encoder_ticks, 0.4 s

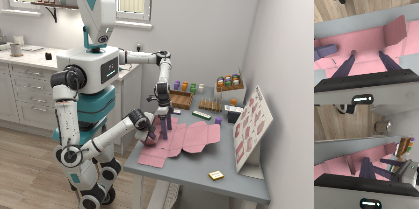R joints 19 29 -22 120 -114 87 -124, 404 -59 896, 13 67 -73, 14 72 68, 0. L joints 93 18 -106 100 -101 73 -97, 464 37 877, 19 -1 -98, 3 100 0, 96. Torso joints 373. Base. Camera 623 -1055 1554, -19 89 -42, 97 24 7
2261,2378,1795,3409,754,3034,634,0,3111,2255,837,3182,904,2874,940,96,373,0,0,2048

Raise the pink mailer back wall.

2179,2408,1880,3497,828,3001,656,0,3100,2252,830,3174,905,2868,932,96,372,0,0,2048
